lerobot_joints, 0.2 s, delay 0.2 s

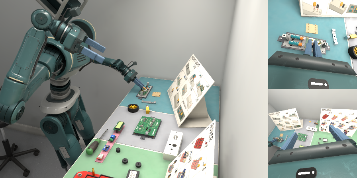R joints -22 74 89 133 -79 95 23, 307 -383 486, 83 13 -55, 17 -98 2, 110. L joints -22 47 -8 126 -160 40 25, 410 271 54, 76 -21 -62, -25 -97 2, 7. Torso joints 484. Base. Camera 487 -1135 732, -8 89 -45, 100 9 -1
{"right_j1.pos": -22.4, "right_j2.pos": 74.4, "right_j3.pos": 88.8, "right_j4.pos": 133.4, "right_j5.pos": -78.8, "right_j6.pos": 95.3, "right_j7.pos": 22.6, "right_grip.pos": 100, "left_j1.pos": -22.3, "left_j2.pos": 47.2, "left_j3.pos": -8.0, "left_j4.pos": 125.7, "left_j5.pos": -160.4, "left_j6.pos": 39.9, "left_j7.pos": 25.3, "left_grip.pos": 7, "t1.pos": 484.0, "forward.pos": 0.0, "left.pos": 0.0, "turn_left.pos": 0.0}

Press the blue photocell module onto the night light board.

{"right_j1.pos": -22.4, "right_j2.pos": 74.4, "right_j3.pos": 88.7, "right_j4.pos": 133.4, "right_j5.pos": -78.8, "right_j6.pos": 95.2, "right_j7.pos": 22.7, "right_grip.pos": 100, "left_j1.pos": -22.6, "left_j2.pos": 43.8, "left_j3.pos": -6.6, "left_j4.pos": 124.9, "left_j5.pos": -159.4, "left_j6.pos": 40.2, "left_j7.pos": 21.1, "left_grip.pos": 0, "t1.pos": 483.9, "forward.pos": 0.0, "left.pos": 0.0, "turn_left.pos": 0.0}
